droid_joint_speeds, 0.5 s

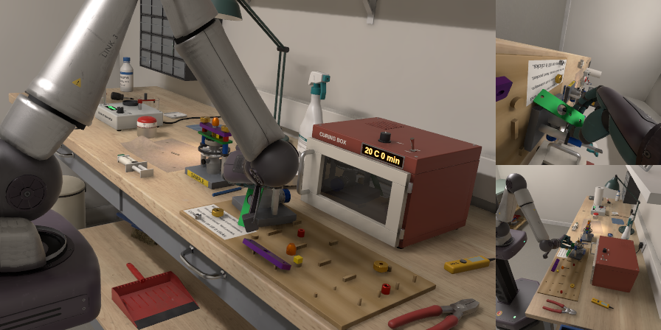R joints 1 33 -17 115 -90 -75 -37, 533 79 96, 80 38 -47, -43 90 1, 29, tips 15 24 124, 23 68 126, 6 69 125, -10 40 66, -21 39 59. Torso joints 665. Base. Camera -97 -702 456, 58 75 -31, 80 -59 7

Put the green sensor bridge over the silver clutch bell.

[0.01, -0.12, -0.04, 0.07, -0.07, -0.03, 0.04, 0.87, 0.003, 0.027, -0.009, -0.001, -0.017, -0.007, -0.002, -0.014, -0.006, 0.000, 0.000, -0.008, 0.002, 0.001, -0.007, 0.000, 0.000, 0.000, 0.000]
